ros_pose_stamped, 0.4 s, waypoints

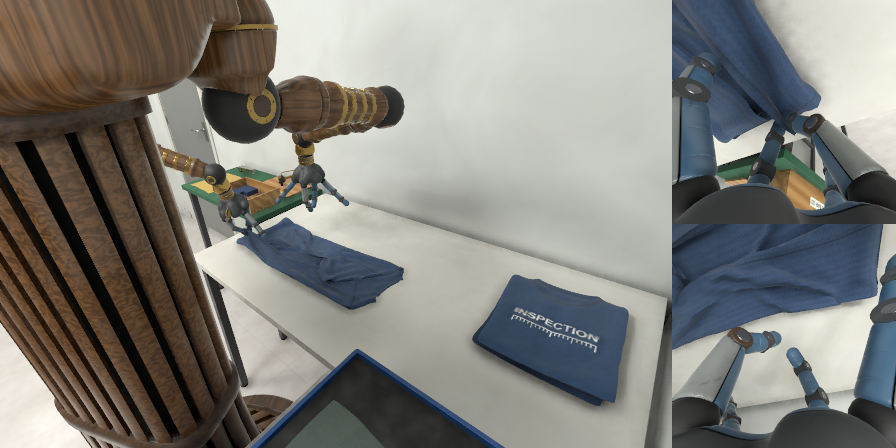R 703 -60 137, 0 0 -100, 100 6 0, 18, tips 0 -19 179, 146 0 158, 0 19 179, -145 0 159. L 615 213 49, 26 -10 -96, -90 34 -28, 0, tips 0 10 182, 116 0 177, 0 -8 183, -115 0 177. Base. Camera -422 -579 694, 83 31 -47, 31 -95 -8
right_pose: {position: {x: 0.7034, y: -0.0600, z: 0.1372}, orientation: {x: 0.685, y: 0.728, z: 0.000, w: 0.000}}
right_gripper: {position: 0.0181}
right_thumb: {thumb_x: 0.0000, thumb_y: -0.0190, thumb_z: 0.1789}
right_index: {index_x: 0.1456, index_y: 0.0000, index_z: 0.1579}
right_middle: {middle_x: 0.0004, middle_y: 0.0187, middle_z: 0.1791}
right_ring: {ring_x: -0.1448, ring_y: 0.0000, ring_z: 0.1587}
left_pose: {position: {x: 0.6146, y: 0.2129, z: 0.0485}, orientation: {x: -0.564, y: 0.814, z: -0.116, w: 0.078}}
left_gripper: {position: 0.0000}
left_thumb: {thumb_x: 0.0000, thumb_y: 0.0102, thumb_z: 0.1816}
left_index: {index_x: 0.1157, index_y: 0.0000, index_z: 0.1766}
left_middle: {middle_x: 0.0001, middle_y: -0.0076, middle_z: 0.1828}
left_ring: {ring_x: -0.1151, ring_y: 0.0000, ring_z: 0.1773}
base: {forward: 0.0000, left: 0.0000, turn_left: 0.000}

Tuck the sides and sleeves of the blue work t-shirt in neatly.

right_pose: {position: {x: 0.7041, y: -0.0642, z: 0.1384}, orientation: {x: 0.676, y: 0.737, z: 0.000, w: 0.000}}
right_gripper: {position: 0.0385}
right_thumb: {thumb_x: 0.0000, thumb_y: -0.0312, thumb_z: 0.1789}
right_index: {index_x: 0.1462, index_y: 0.0000, index_z: 0.1579}
right_middle: {middle_x: 0.0004, middle_y: 0.0311, middle_z: 0.1791}
right_ring: {ring_x: -0.1463, ring_y: 0.0000, ring_z: 0.1576}
left_pose: {position: {x: 0.6156, y: 0.2120, z: 0.0428}, orientation: {x: -0.563, y: 0.813, z: -0.122, w: 0.084}}
left_thumb: {thumb_x: 0.0000, thumb_y: 0.0142, thumb_z: 0.1776}
left_index: {index_x: 0.1357, index_y: 0.0000, index_z: 0.1656}
left_middle: {middle_x: 0.0001, middle_y: -0.0086, middle_z: 0.1788}
left_ring: {ring_x: -0.1324, ring_y: 0.0000, ring_z: 0.1682}
